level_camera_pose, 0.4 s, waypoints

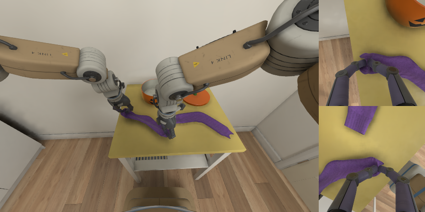R 27 436 262, 0 100 9, 55 8 -83, 0, tips 0 6 142, 0 22 144. L -169 435 378, 5 96 28, 100 -4 -6, 0, tips 0 -3 143, 0 -20 145. Base. Head 0 46. Camera 479, 0 72 69, 100 0 0
R507609316500600509555508417000t500500500i500500500 L458609345505596528600496494000t500500500i500500500 B500500500 E500500

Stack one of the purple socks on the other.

R508593324494598521567519429000t500514490i500473489 L454593344501597526599496511000t500492497i500514496
